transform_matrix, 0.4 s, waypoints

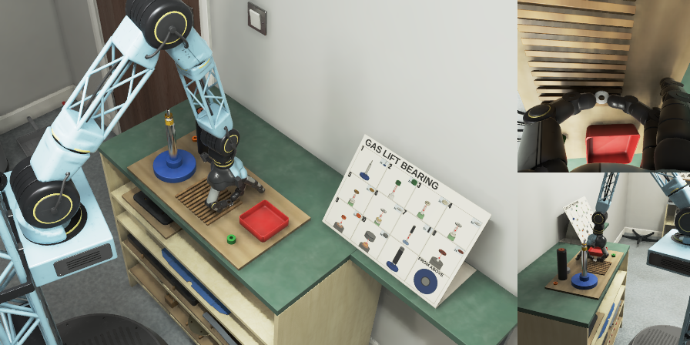R 567 70 826, 9 3 -100, 96 27 9, 17, tips 0 -24 158, 30 102 173, 0 16 161, -30 102 173. Camera 26 -1191 2269, 33 64 -69, 89 -45 0
matrix: -0.269 0.959 0.089 0.567 0.963 0.268 0.026 0.070 0.002 0.093 -0.996 0.826; gripper: 0.017; thumb: 0.000 -0.024 0.158; index: 0.030 0.102 0.173; middle: 0.000 0.016 0.161; ring: -0.030 0.102 0.173

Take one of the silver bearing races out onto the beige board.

matrix: -0.259 0.962 0.083 0.567 0.966 0.258 0.025 0.069 0.002 0.086 -0.996 0.826; gripper: 0.019; thumb: 0.000 -0.025 0.158; index: 0.030 0.102 0.174; middle: 0.000 0.017 0.161; ring: -0.030 0.102 0.174
